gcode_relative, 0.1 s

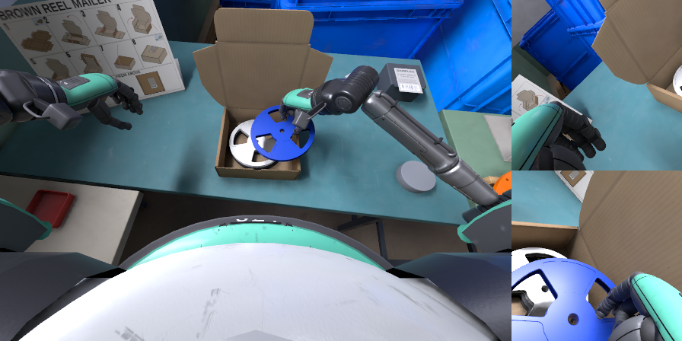R 421 -96 119, 0 1 -100, 80 60 0, 16, tips 17 25 124, 15 67 125, 7 46 62, -10 43 56, -22 42 50. L 373 284 212, 12 -6 -99, -93 34 -14, 26, tips 15 -26 125, 21 -68 126, 4 -67 125, -13 -67 122, -27 -70 109. Base. Head 0 63. Camera 82 0 562, 41 0 -91, 0 -100 0

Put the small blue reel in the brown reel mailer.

T1 G91 G1 X6.1 Y23.7 Z0.0 A0.3 B-0.2 C0.8 S0.9
T2 G91 G1 X0.0 Y0.0 Z0.0 A0.0 B0.0 C0.0 S26.3
